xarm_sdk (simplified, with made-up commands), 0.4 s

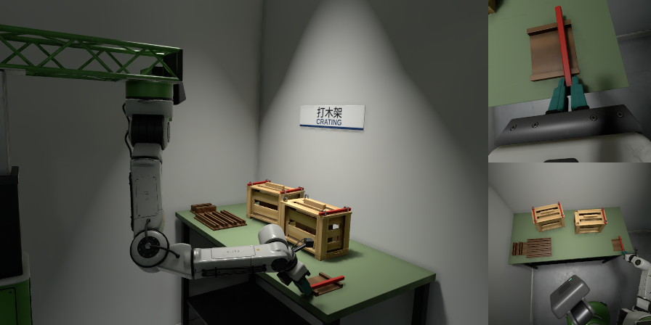R 717 -316 824, 60 0 -80, 1 -100 0, 12. Base. Camera 1 -1080 1355, 53 84 -14, 85 -53 3
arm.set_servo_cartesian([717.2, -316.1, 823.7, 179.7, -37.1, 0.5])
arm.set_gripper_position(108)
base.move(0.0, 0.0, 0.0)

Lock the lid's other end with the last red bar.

arm.set_servo_cartesian([717.3, -316.3, 853.7, 179.7, -37.1, 0.6])
arm.set_gripper_position(0)
